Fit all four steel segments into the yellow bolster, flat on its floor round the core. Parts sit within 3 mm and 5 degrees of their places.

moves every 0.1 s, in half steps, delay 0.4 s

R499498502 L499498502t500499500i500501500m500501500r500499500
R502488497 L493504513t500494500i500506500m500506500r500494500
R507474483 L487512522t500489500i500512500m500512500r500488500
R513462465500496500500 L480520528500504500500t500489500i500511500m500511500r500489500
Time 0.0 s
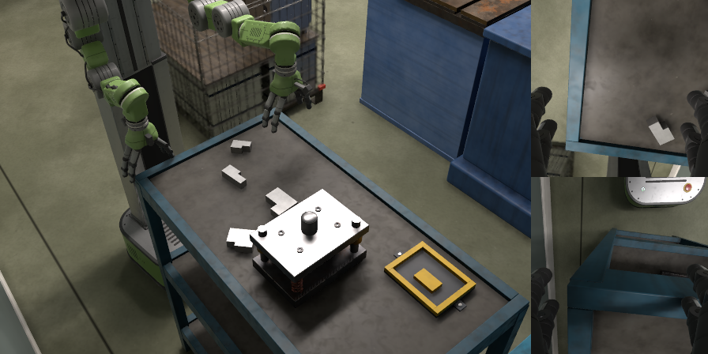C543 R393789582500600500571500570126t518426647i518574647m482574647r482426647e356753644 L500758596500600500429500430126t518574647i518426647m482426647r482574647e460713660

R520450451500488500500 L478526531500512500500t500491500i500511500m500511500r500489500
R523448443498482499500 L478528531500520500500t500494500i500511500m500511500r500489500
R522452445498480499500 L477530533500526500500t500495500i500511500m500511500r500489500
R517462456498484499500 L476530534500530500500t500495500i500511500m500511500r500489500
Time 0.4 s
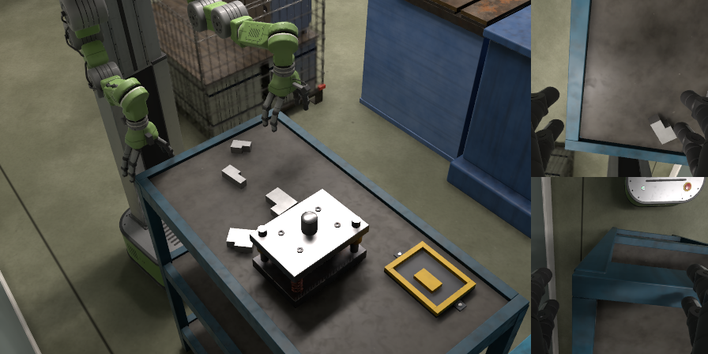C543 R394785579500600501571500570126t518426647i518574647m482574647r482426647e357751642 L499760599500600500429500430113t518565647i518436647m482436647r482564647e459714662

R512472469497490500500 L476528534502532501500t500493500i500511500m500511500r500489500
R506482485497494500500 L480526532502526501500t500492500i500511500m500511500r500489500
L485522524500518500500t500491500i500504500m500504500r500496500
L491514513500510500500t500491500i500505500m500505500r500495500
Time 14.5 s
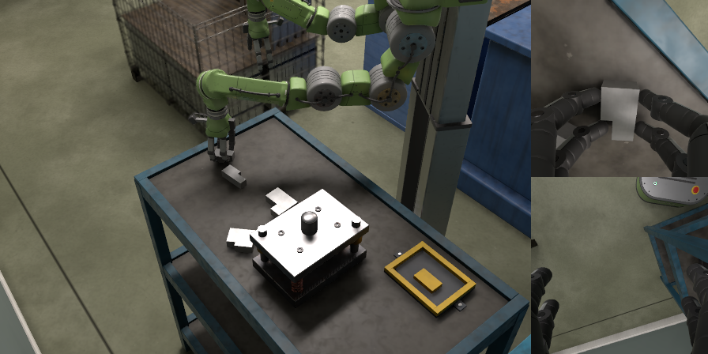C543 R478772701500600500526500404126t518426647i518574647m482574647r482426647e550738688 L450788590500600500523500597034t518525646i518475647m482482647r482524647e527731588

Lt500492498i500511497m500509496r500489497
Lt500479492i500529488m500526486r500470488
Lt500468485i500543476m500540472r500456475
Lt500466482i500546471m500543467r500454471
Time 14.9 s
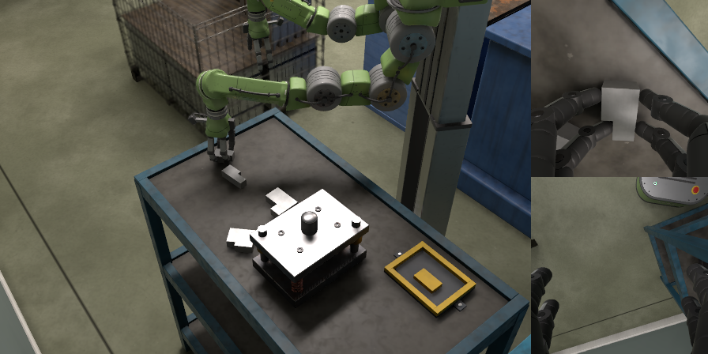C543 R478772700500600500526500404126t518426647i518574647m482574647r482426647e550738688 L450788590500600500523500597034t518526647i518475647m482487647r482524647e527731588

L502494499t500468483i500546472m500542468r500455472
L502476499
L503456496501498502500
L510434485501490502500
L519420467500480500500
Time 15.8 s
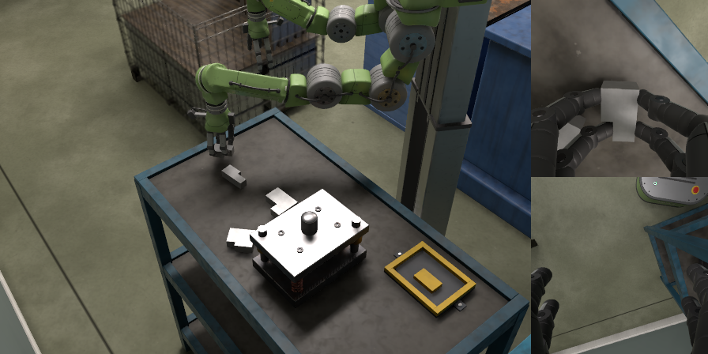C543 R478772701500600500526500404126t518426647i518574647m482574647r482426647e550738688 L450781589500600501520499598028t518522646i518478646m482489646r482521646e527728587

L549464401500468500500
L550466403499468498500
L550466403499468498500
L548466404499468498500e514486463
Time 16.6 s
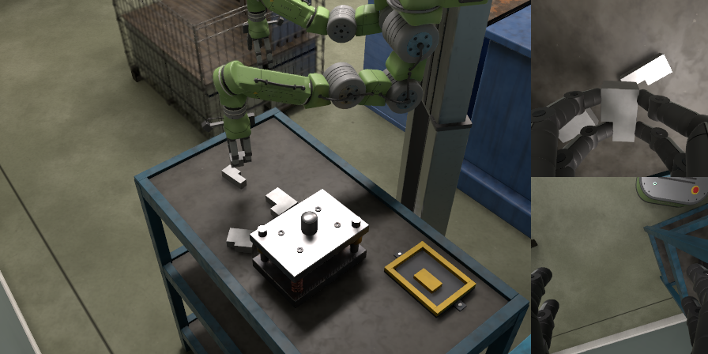C543 R478772700500600500526500404126t518426647i518574647m482574647r482426647e550738688 L467761553499600501476499597028t518522646i518478646m482489646r482521646e539719573

L549466405500468500500
L549466405497468499500
L547464406497468499500
L547464406498468501500
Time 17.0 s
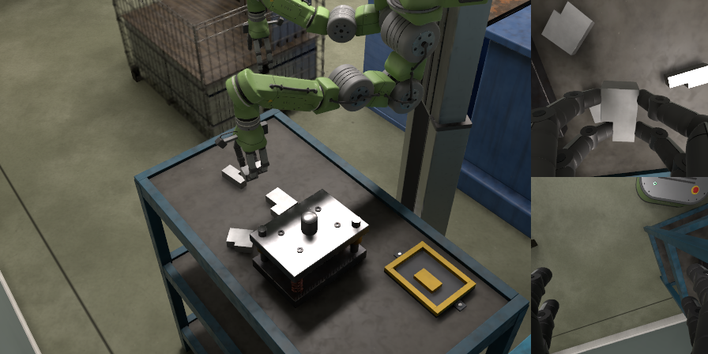C543 R478772700500600500526500404126t518426647i518574647m482574647r482426647e550738688 L477754532500600501453499588028t518522646i518478646m482489646r482521646e542716565

L549464405500468500500
L549462405500470500500
L547462406497470499500
L548464408497468499500
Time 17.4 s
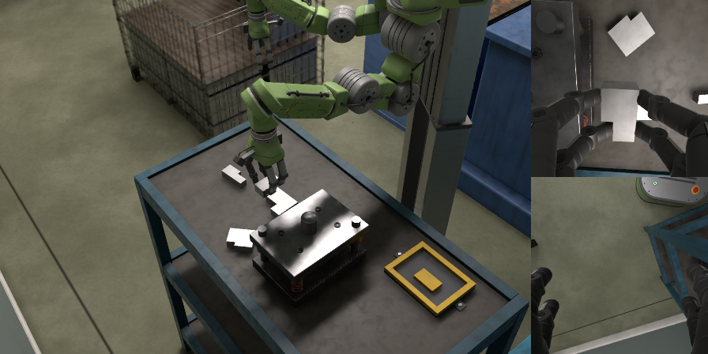C543 R478772700500600500526500404126t518426647i518574647m482574647r482426647e549738688 L487747511500600501434499575028t518522646i518478646m482489646r482521646e544711556

L548464408498468501500
L548464408498468501500
L551466409498468501500
L554472411498468501500
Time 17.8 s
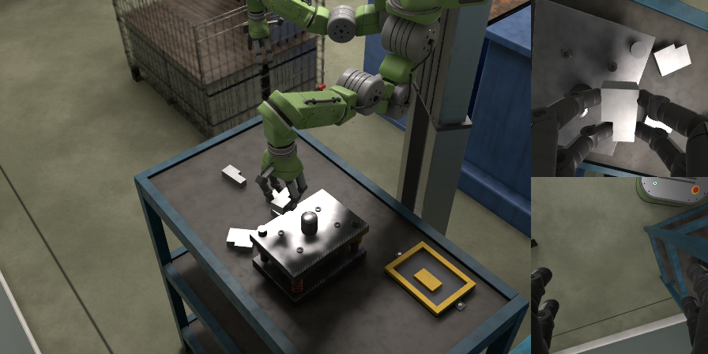C543 R478772700500600500526501404126t518426647i518574647m482574647r482426647e549738688 L497740490500600501418499557028t518522646i518478646m482489646r482521646e545704544

L569486422497468499500
L582504437496470500500
L591526462496470502500
L594542485498468501500
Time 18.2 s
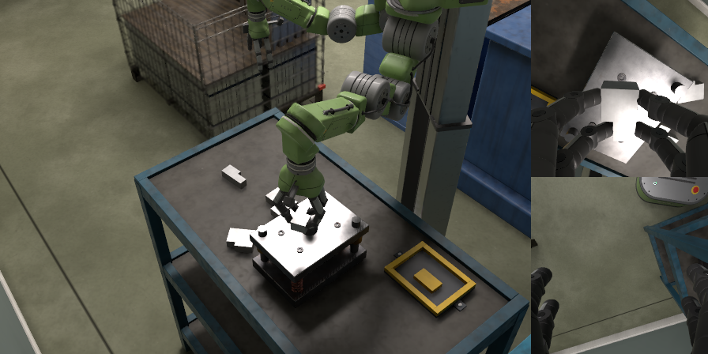C543 R478772700500600500526501404126t518426647i518574647m482574647r482426647e549738688 L507734470500600502407499536028t518522646i518478646m482489646r482521646e546697530

L596552500499468498500
L594556506499470498500e548550517
L594558506500470500500e549546519
Re499498498 L593556504500468500500e546544518
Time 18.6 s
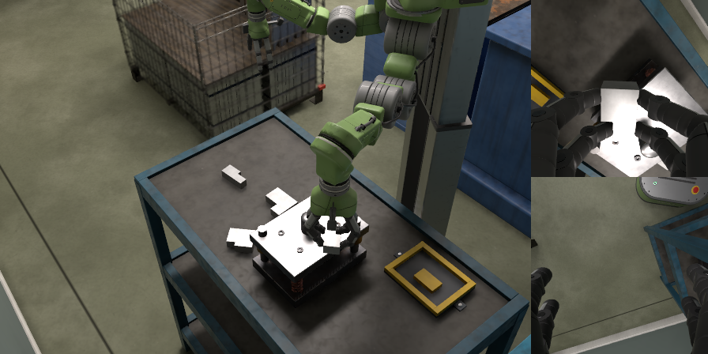C543 R478772700500600501526501404126t518426647i518574647m482574647r482426647e549738688 L523735455499600501401499513028t518522646i518478646m482489646r482521646e553698522

L593556504500468500500
L596556505500468500500e543540516
L596556505501468497500
L592556507501468497500
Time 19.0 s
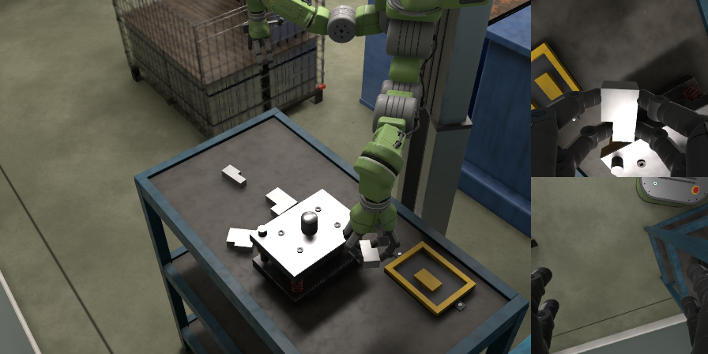C543 R479772700500600501526501404126t518426647i518574647m482574647r482426647e549738688 L543748455499600500401499490028t518522646i518478646m482489646r482521646e564710525

L587558505500470500500
L578560506500472500500
L559558504499476498500
L541554505499480498500
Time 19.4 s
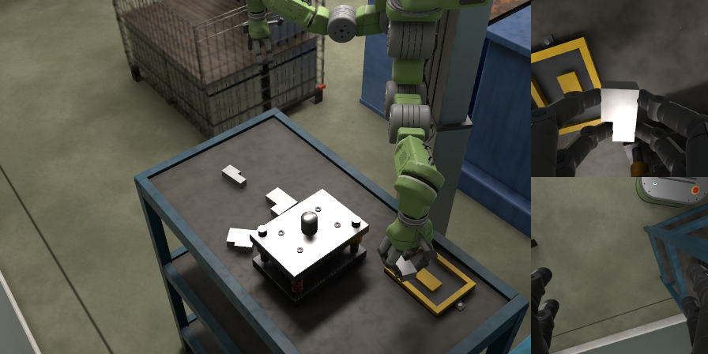C543 R479772700500600501526501404126t518426647i518574647m482574647r482426647e549737688 L564761455500600500406500466028t518522646i518478646m482489646r482521646e574719529

L522542502500486500500
L508530502500492500500
L502514504
L500504504t500469485i500546471m500542470
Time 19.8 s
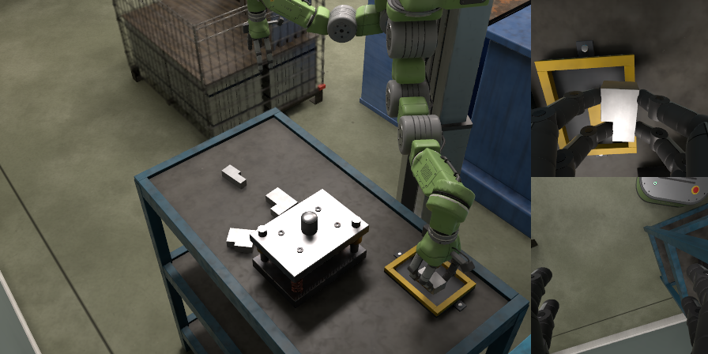C543 R479772700500600501526501404126t518426647i518574647m482574647r482426647e549737688 L580775456500600501415500447028t518522646i518478646m482489646r482521646e581730531

hold
L501496502498500501500
hold
hold
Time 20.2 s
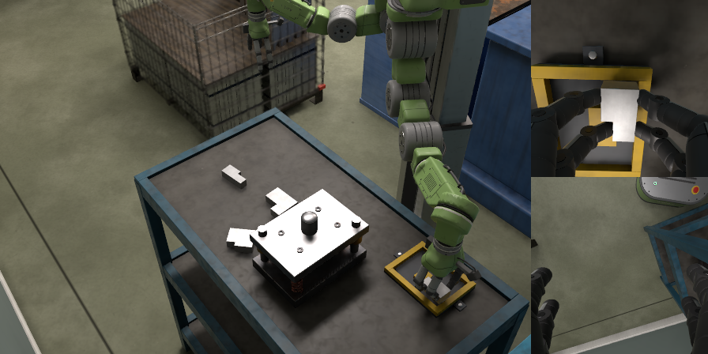C543 R479772700500600501526501404126t518426647i518574647m482574647r482426647e549737688 L583782456500600501419500441028t518522646i518478646m482489646r482521646e582734531

hold
hold
L502494504
L501494506
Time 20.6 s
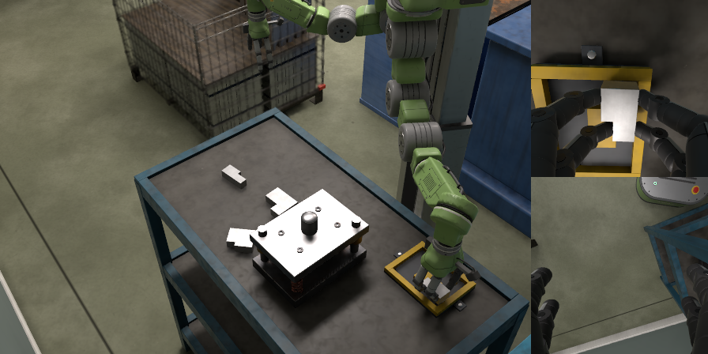C543 R479772700500600501526501404126t518426647i518574647m482574647r482426647e549737688 L582783456500600500419500441028t518522646i518478646m482489646r482521646e582735532

L501494506
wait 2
L502496504
hold
L498498501500498500500
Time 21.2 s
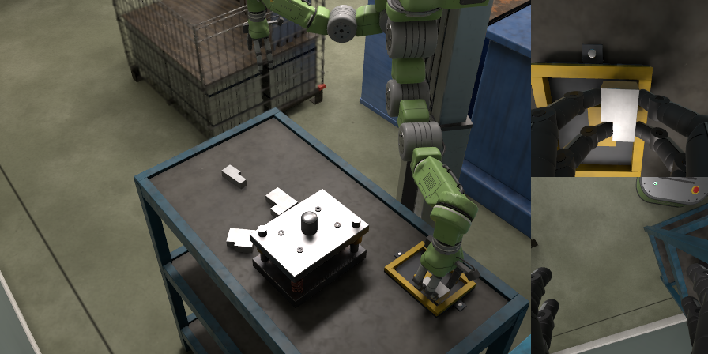C543 R479772700500600501526501404126t518426647i518574647m482574647r482426647e549737688 L582782456500600500419500441028t518522646i518478646m482489646r482521646e582735532

L496500497500496500500
L497502499500496500500
L500502500
L501504502
L504506503
L502506504
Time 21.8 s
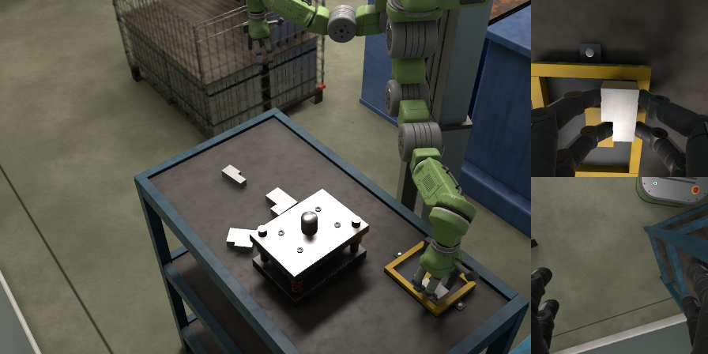C543 R479772700500600501526501404126t518426647i518574647m482574647r482426647e549737688 L581783456500600500420500440028t518522646i518478646m482489646r482521646e581735531

L502504504
L502504504
L502504504
L502502504
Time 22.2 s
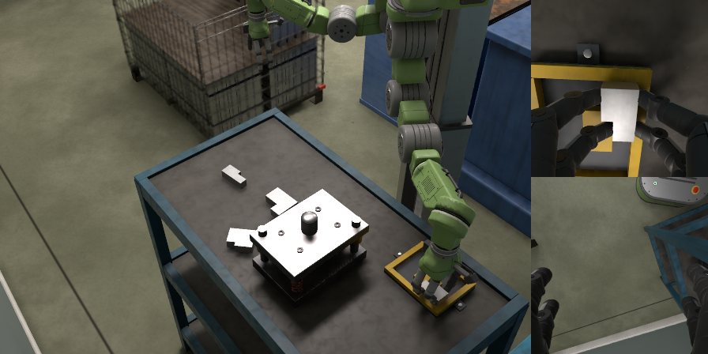C543 R479772700500600501526501404126t518426647i518574647m482574647r482426647e549737688 L582785456500600501420500439028t518522646i518478646m482489646r482521646e581736531

hold
hold
Lt500483494i500527489m500524488r500474489
Lt500499500i500501500m500501500r500499500
L501500502t500501500i500499500m500499500r500501500
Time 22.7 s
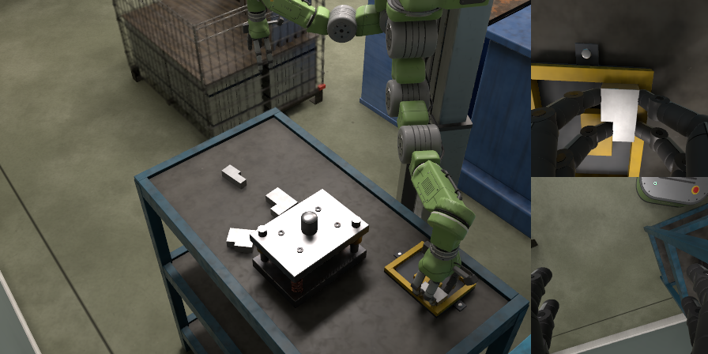C543 R479772700500600501526501404126t518426647i518574647m482574647r482426647e549737688 L581787456500600500420500439028t518522646i518478646m482489646r482521646e581737532

L501496502t500501500i500499500m500499500r500501500
L501480502t500501500i500499500m500499500r500501500
L499458503t500502500i500498500m500498500r500502500
L484434509t500509500i500492500m500487500r500508500
L463424516500498500500t500514500i500487500m500477500r500513500
L439426522t500510500i500490500
L419434528t500504500e466458509
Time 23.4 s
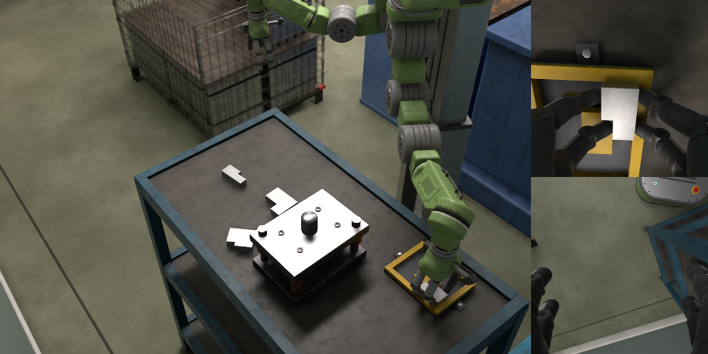C543 R479772700500600501526501404126t518426647i518574647m482574647r482426647e549737688 L581785456500600500420500439033t518525646i518475646m482486647r482524646e581736531

L410442531503498501500
L407448530m500498500
L407452530501498502500
L405448531500498500500
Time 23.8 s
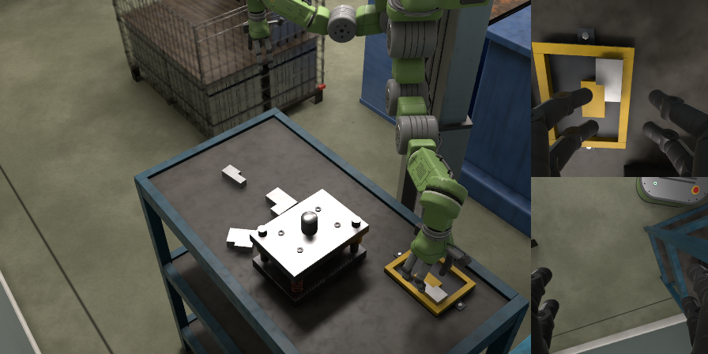C543 R479772700500600501526501404126t518426647i518574647m482574647r482426647e549737688 L574771458500600500421500439056t518537646i518464647m482467647r482535646e578729532

L406448533500498500500
L408450532
L408450532501498502500
L405450531501496502500
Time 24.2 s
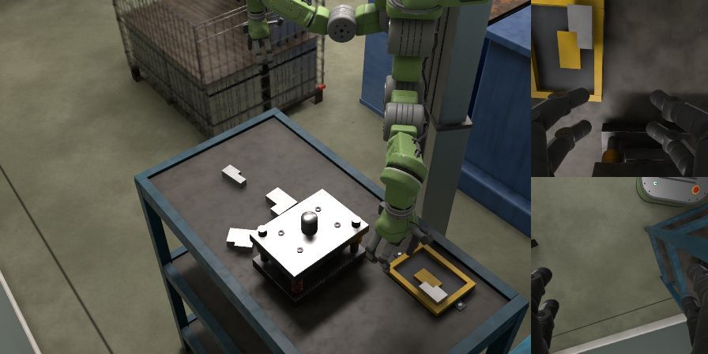C543 R478772700500600501526501404126t518426647i518574647m482574647r482426647e549737688 L553759464500600500422500438058t518537646i518463647m482463647r482537646e570721535

L407450530
L408450532
L406448533501498502500
L407450534
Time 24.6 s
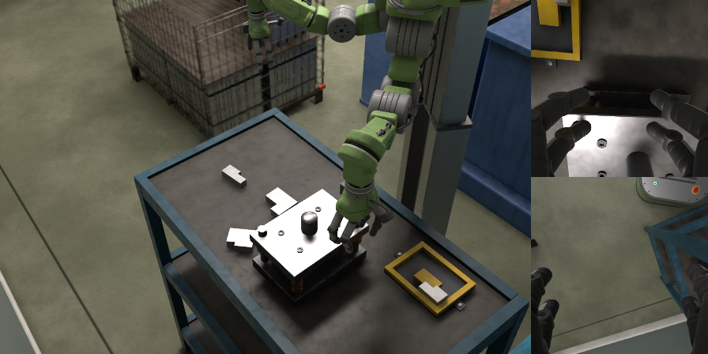C543 R479772700500600501526501404126t518426647i518574647m482574647r482426647e549737688 L533749471500600500423500436058t518537646i518463647m482463647r482537646e561713537

L409460542498498501500
L411472555498498501500
L422490570
L433510582501498502500
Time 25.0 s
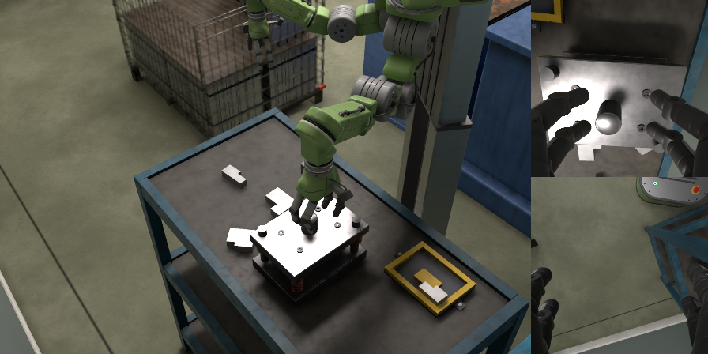C543 R478772700500600501526501404126t518426647i518574647m482574647r482426647e550737688 L512738477500600501424501435058t518537646i518463647m482463647r482537646e551703537

L448528592
L458538595501498502500
L465544594500498500500
L466546593500498500500
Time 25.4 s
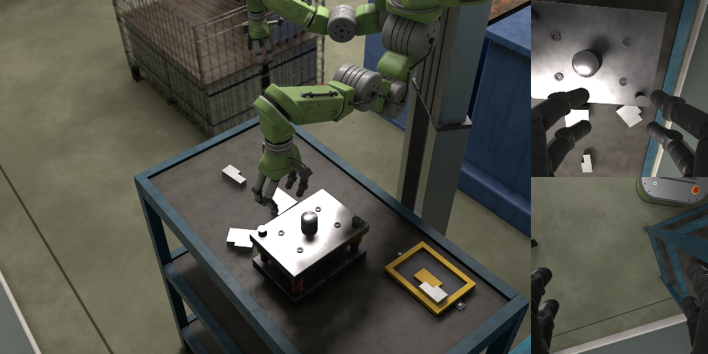C543 R478772700500600501526501404126t518426647i518574647m482574647r482426647e550737688 L493733488500600500425500434058t518537646i518463647m482463647r482537646e541698541

L465548594500498500500
L465546594
L465546594503498501500e491540541
L464546592503496501500e492532541
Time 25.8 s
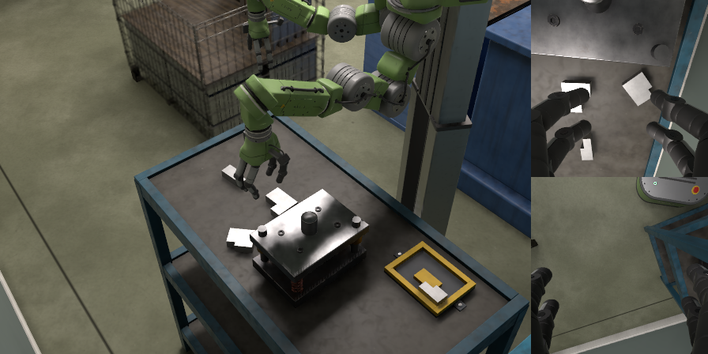C543 R479772700500600501526501404126t518426647i518574647m482574647r482426647e550737688 L482741507500600500426500433058t518537646i518463647m482463647r482537646e539706552

L464546592e490528540
L465546594500498500500
L465546594e489526538
L464546592501498502500
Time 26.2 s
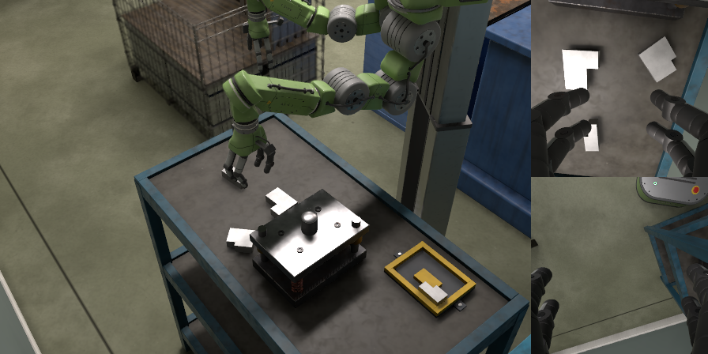C543 R478772700500600501526501404126t518426647i518574647m482574647r482426647e550737688 L474751527500600500427500432058t518537646i518463647m482463647r482537646e538716562

L466546589
L471546584501498502500
L474542569
L481538553
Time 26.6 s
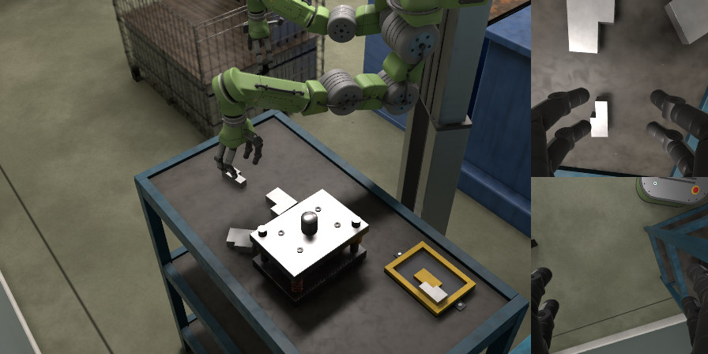C543 R479772700500600501526500404126t518426647i518574647m482574647r482426647e550737688 L466761548500600500428500430058t518537646i518463647m482463647r482537646e535722571

L489532531501498502500
L496528514
L500516504
hold
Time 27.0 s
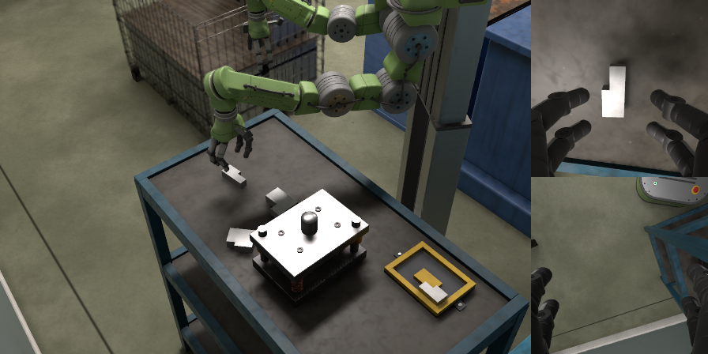C543 R478772700500600500526501404126t518426647i518574647m482574647r482426647e550737688 L458772565500600500429500430058t518537646i518463647m482463647r482537646e532729577

hold
hold
hold
L504500498
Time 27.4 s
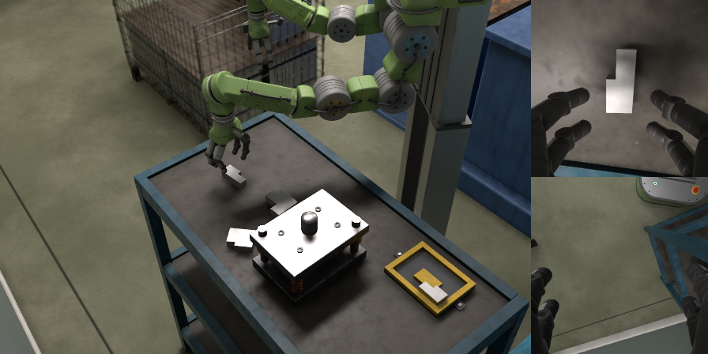C543 R478772700500600500526500404126t518426647i518574647m482574647r482426647e550737688 L456778570500600500430500429058t518537646i518463647m482463647r482537646e531733579

hold
L504498498
L504498498
hold
hold
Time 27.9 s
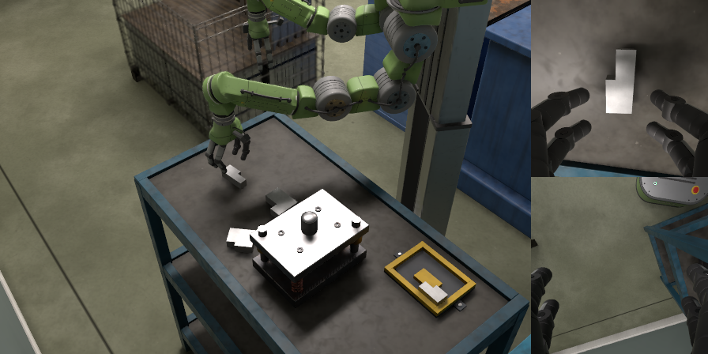C543 R478772700500600500526500404126t518426647i518574647m482574647r482426647e550737688 L457778570499600500430500429058t518537646i518463647m482463647r482537646e531734579

L503514501t500495500i500505500m500505500r500495500
L503532501499502498500
L503540501t500495500i500505500m500505500r500495500
L501536502t500495500i500505500m500505500r500495500
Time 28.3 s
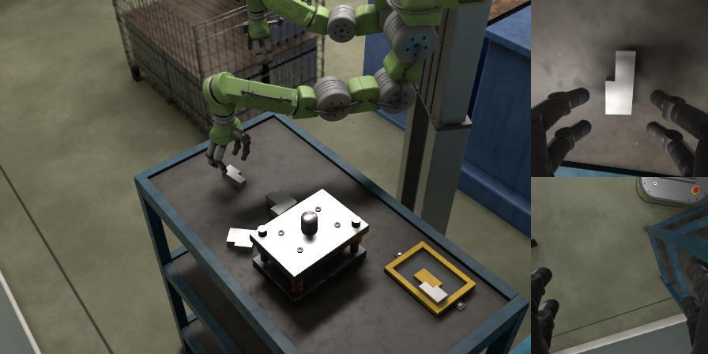C543 R478772700500600500526500404126t518426647i518574647m482574647r482426647e550737688 L457778569499600500430500429058t518537646i518463647m482463647r482537646e532734579

L503530501t500495500i500505500m500505500r500495500
L503520501t500495500i500505500m500505500r500495500
L504510500t500495500i500505500m500505500r500495500
Lt500495500i500505500m500505500r500495500
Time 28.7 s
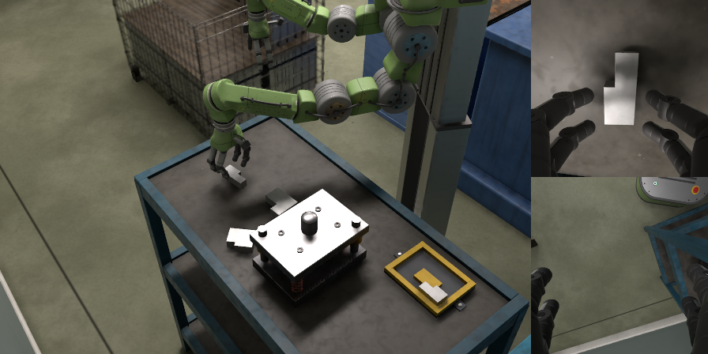C543 R478772700500600500526500404126t518426647i518574647m482574647r482426647e550737688 L457784569501600500429500430048t518532647i518468647m482468647r482532646e532737579

Lt500495500i500505500m500505500r500495500
Lt500501500i500505500m500505500r500495500
Lt500499500i500501500m500501500r500499500
Lt500485495i500519493m500519493r500481493
